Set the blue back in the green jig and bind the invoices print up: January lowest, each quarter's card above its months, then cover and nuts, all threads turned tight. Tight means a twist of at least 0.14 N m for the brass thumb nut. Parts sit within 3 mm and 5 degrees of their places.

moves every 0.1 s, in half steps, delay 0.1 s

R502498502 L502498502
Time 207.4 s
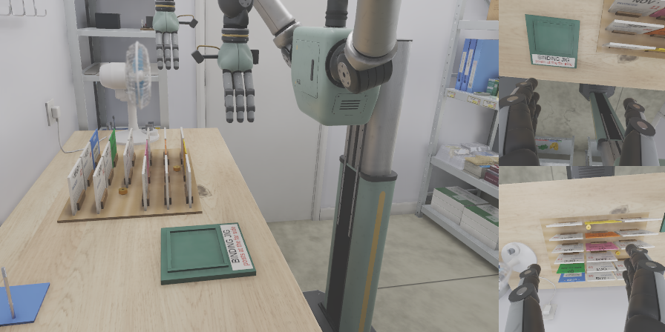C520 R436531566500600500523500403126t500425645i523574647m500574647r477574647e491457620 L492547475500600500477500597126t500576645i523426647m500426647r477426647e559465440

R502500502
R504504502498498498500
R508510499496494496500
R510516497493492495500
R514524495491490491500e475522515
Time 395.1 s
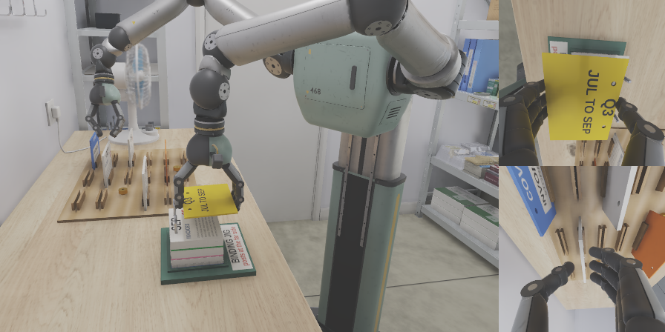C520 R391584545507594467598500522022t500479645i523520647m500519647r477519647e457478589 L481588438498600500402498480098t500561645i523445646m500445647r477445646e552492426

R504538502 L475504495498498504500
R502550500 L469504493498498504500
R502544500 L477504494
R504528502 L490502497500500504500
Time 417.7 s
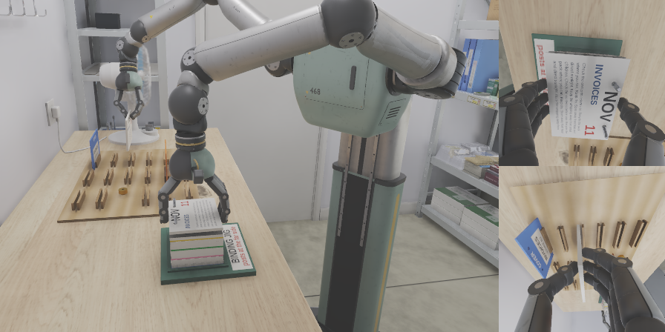C520 R398573588507594467598501522002t500488645i523508646m500508647r477507647e472472609 L474595436503600500402503479104t500563645i523442647m500442647r477442646e544497433

R535434486499500494500 L495440531497504514500t500506500i500493500m500493500r500493500
R536466462497502488500 L488414558495508527500t500508500i500490500m500490500r500491500
R541484427496504478500 L481416582492514539500t500504501i500491500m500491500r500490500
R546488399495506472500 L476430601489516547500t500504500i500494500m500494500
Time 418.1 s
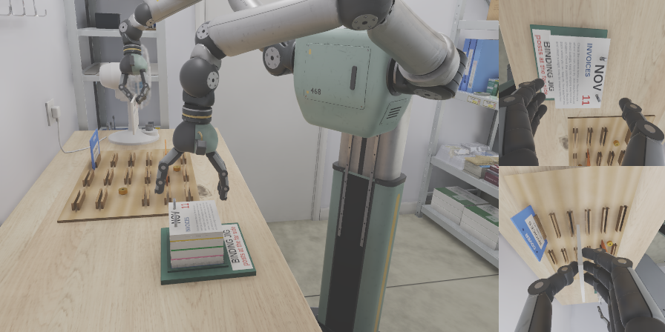C520 R406564580514593465598492520002t500488645i523508646m500508647r477507647e476467608 L471580448484599496402484485121t500570645i523432647m500432647r477433647e551488430

R550490382495506468500 L474436611490518553500m500497500e526462499
R552490380494506466500 L474440611492518553500t500502500e513466511
R552490380494506466500 L470442612490518555500
R552490382494508466500 L465446608490518553500
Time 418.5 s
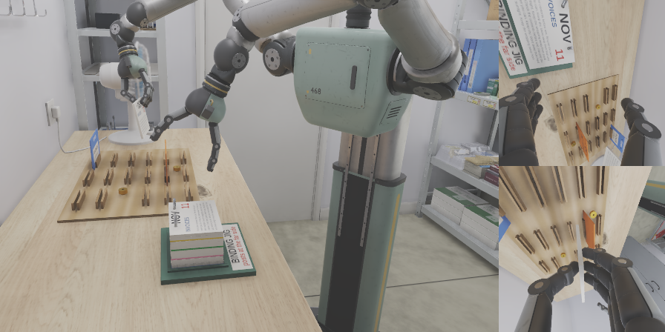C520 R418562554535586462594469516002t500488645i523508646m500508647r477507647e471469603 L462567471446584492416446501126t500572645i523429647m500429647r477429647e554480433

R554490380492508467500 L459456603491518549500
R552490382492508467500 L457468589492514543500
R552490380492506467500 L466480562495510531500e472504537
R552490380493508469500 L481490530496506519500
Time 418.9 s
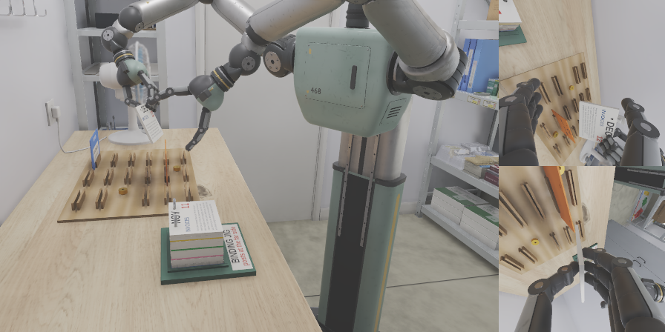C520 R430560528553573457584447513001t500489644i523508646m500508647r477507647e462478601 L452559491423563494437424514126t500573645i523429647m500429647r477429647e548479441

R547490391493508471500 L495496509
R543490407493506475500
R528492443494504485500
R515494472497504492500
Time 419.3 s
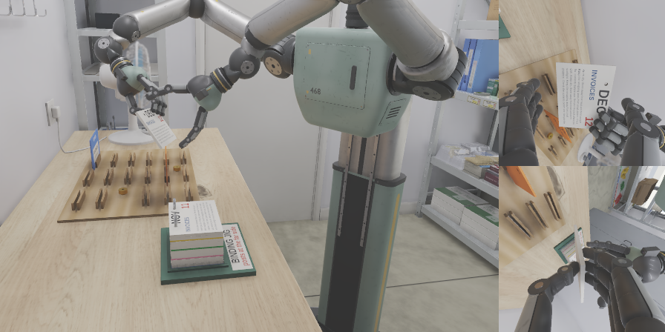C520 R438558508564561453573433512001t500489644i523508646m500508647r477507647e455488598 L451559491421560494439422515126t500573645i523429647m500429647r477429647e547479442

R505496491
hold
R502498500498500500500
hold
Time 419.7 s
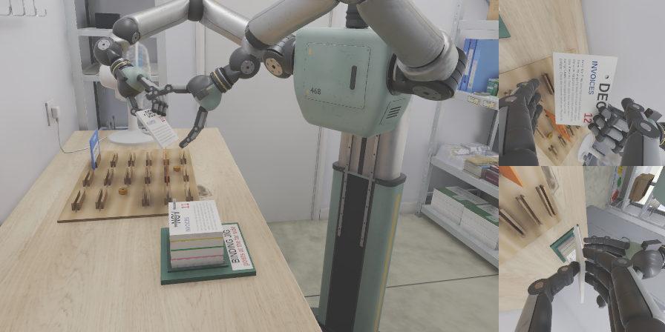C520 R439558507564560452572432512001t500489644i523508646m500508647r477507647e454489598 L451559492421560494439422515126t500573645i523429647m500429647r477429647e547479442

hold
hold
L494502501502502500500t500496500i500503500m500504500r500504500
L486508499502504500500t500494500i500504500m500505500r500505500
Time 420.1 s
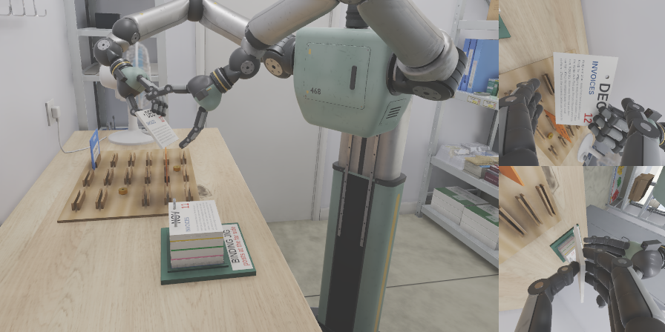C520 R439558507564560452572432512001t500489644i523508646m500508647r477507647e454489598 L450559492421561495439422515125t500572645i523430647m500430647r477430647e547480442

L476518497502504500500i500504500m500505500r500505500
L472522497t500496500i500504500m500504500r500505500
L482514500t500497500i500504500m500505500r500505500
L494506501i500504500r500505500
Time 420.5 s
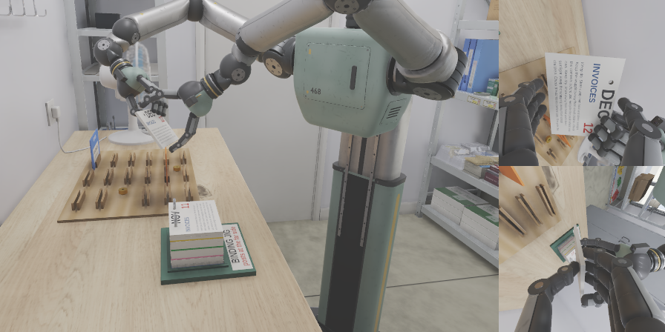C520 R438558507564560452572432512001t500489644i523508646m500508647r477507647e454489598 L445563491421561497439422515112t500566645i523436647m500436647r477437647e545484442

Lt500498500i500504500m500504500r500505500
Lt500497500i500503500m500504500r500505500
Lt500497500i500503500m500504500r500505500
Lt500496500i500503500m500504500r500499500
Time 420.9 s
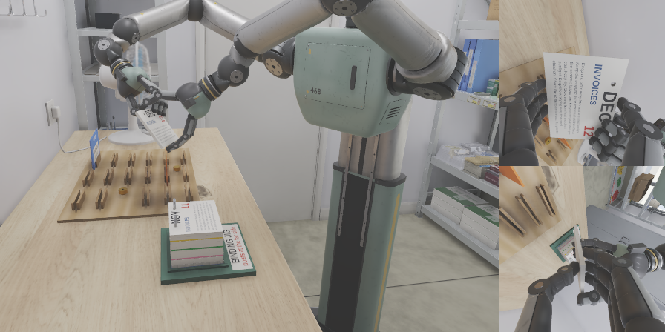C520 R439558507564560452572432512001t500489644i523508646m500508647r477507647e454489598 L445563491421561497440422515104t500563645i523440647m500442647r477442647e544484442

Lt500496500i500504500m500505500r500499500
Ri500494498m500494498r500493497 Lt500501500m500499500
Lt500501500i500499500m500501500
Lt500495501i500501500m500503501r500503501
Rt500507497i500496498m500495498r500495497 Lt500490502i500503501m500506501r500505501
Rt500503499i500499499m500498499r500498499 Lt500487502i500506501m500507501r500507501
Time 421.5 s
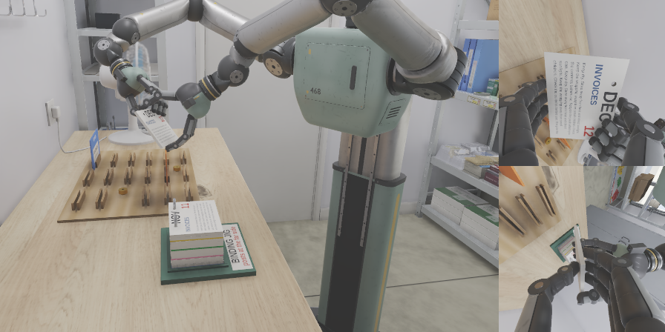C520 R439558507564560452572432512002t500488644i523509647m500508647r477507647e454489598 L445563491421561497440422515101t500561646i523442647m500442647r477442647e544484442

Rt500499500i500501500m500501500r500501500 Lt500488501m500507501
Lm500508501
Rt500499500i500501500m500501500r500501500 Lr500507501
Rt500499500i500501500m500501500r500501500
R502496502t500497500i500503500m500503500r500503500
R495488509t500492500i500507500m500508500r500508500
R490482515t500491500i500508500m500509500r500510500 L504498498
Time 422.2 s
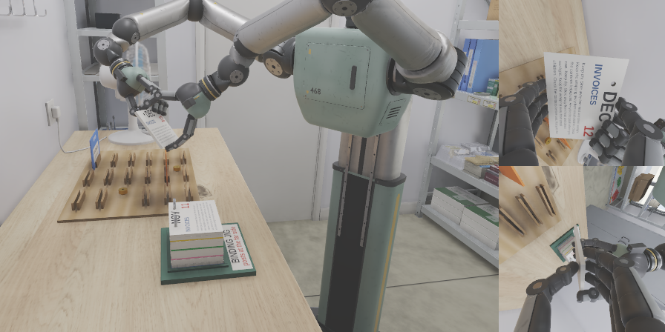C520 R438557508564560452572432512010t500485645i523512647m500512647r477511647e455489598 L444563491421561497440422515101t500560645i523442647m500442647r477442647e544484442

R485480532501498508500t500494500 L512502485501498494500
R481486550502496516500t500498500i500504500 L525510467504494483500
R490508573505494532500m500502499 L544518441507490471500
R500532597509490545500 L559528415508486459500
